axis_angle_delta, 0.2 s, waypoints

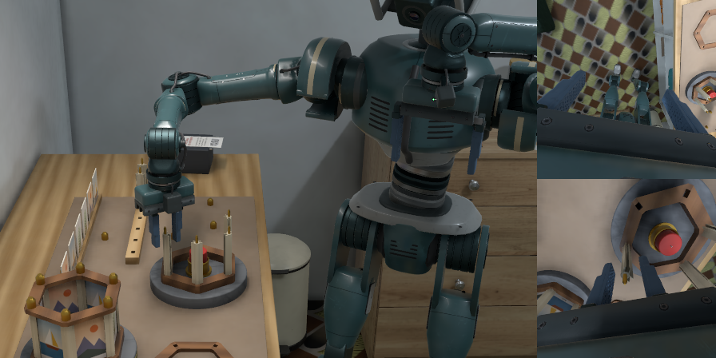R 413 -419 138, 0 0 -100, -82 57 0, 36. L 486 113 439, 0 0 -100, 0 -100 0, 110. Base. Camera 1663 298 934, -84 -33 -42, -38 93 2

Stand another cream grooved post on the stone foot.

right position: 0.0 0.0 0.8
base: 0.0 0.0 0.0
